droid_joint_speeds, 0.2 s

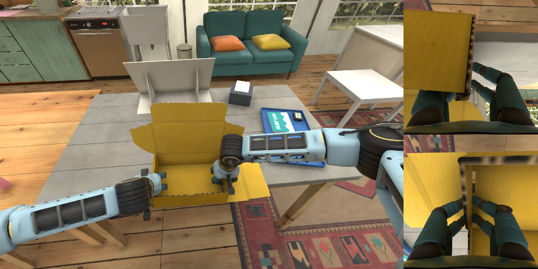R joints 81 36 -108 103 -114 66 165, 465 -120 801, 18 0 -98, 1 100 0, 0, tips 18 -7 130, 19 7 130, -19 8 131, -19 -7 130. L joints 50 47 -83 125 -162 81 173, 458 128 840, 61 1 -79, -2 100 0, 3, tips 19 7 127, 19 -12 128, -19 -14 130, -19 4 127. Torso joints 689. Base. Head -6 46. Camera 132 -7 1390, 69 -7 -72, -10 -99 0

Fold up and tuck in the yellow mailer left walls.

[0.00, 0.00, 0.00, 0.00, 0.00, 0.00, 0.00, 1.00, 0.000, 0.000, 0.000, 0.000, 0.000, 0.000, 0.000, 0.000, 0.000, 0.000, 0.000, 0.000, -0.05, -0.02, -0.01, -0.06, -0.05, -0.04, 0.00, 1.00, 0.000, 0.000, 0.000, 0.000, 0.000, 0.000, 0.000, 0.000, 0.000, 0.000, 0.000, 0.000, 0.000, 0.000, 0.000, 0.00, 0.00, 0.00]
